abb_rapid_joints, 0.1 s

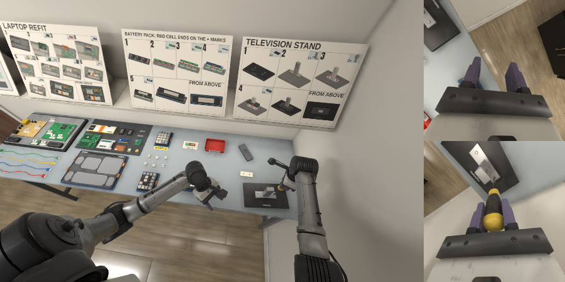R joints 47 -5 -35 46 22 -90 107, 622 -42 193, 0 0 -100, 98 20 0, 29. L joints -1 21 -15 111 54 -91 111, 359 155 182, -5 -57 -82, -100 9 0, 50. Torso joints 574. Base. Head 40 56. Camera 214 46 912, 43 36 -83, 64 -77 0
T_ROB_R: MoveAbsJ [47.2,-4.9,-34.8,46.3,21.7,-89.5,106.6], vmax, fine, tool0;
T_ROB_R: g_MoveTo 28.7;
T_ROB_L: MoveAbsJ [-1.2,21.1,-15.1,110.6,54.1,-91.5,110.6], vmax, fine, tool0;
T_ROB_L: g_MoveTo 49.6;
Set_torso [574.3];
Set_base [0.0,0.0,0.0];
Set_head [40.0,55.9];

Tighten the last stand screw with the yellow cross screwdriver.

T_ROB_R: MoveAbsJ [47.4,-4.8,-34.8,47.1,21.7,-90.5,106.3], vmax, fine, tool0;
T_ROB_R: g_MoveTo 0.3;
T_ROB_L: MoveAbsJ [-1.3,21.1,-15.0,110.7,54.1,-91.5,110.6], vmax, fine, tool0;
Set_base [0.1,0.0,0.0];
Set_head [39.9,55.9];
